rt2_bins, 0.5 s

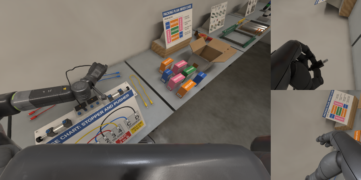R 366 -183 643, 52 85 -7, 82 -51 -27, 96, tips 15 -12 123, 21 106 124, 4 106 125, -13 107 122, -28 104 102. L 494 217 223, 75 29 -59, -61 64 -47, 2, tips 19 -34 106, 19 -57 108, 7 -45 62, -10 -43 55, -22 -42 50. Base. Head 0 56. Camera 67 0 640, 55 0 -84, 0 -100 0

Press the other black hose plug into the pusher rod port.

0 128 128 128 128 128 128 0 128 128 128 128 128 128 128 128 128 128 128 128 128 128 128 114 84 114 180 119 75 255 128 128 128 128 128 128 128 128 128 128 128 128 128 128 128 128 128 128 128 128
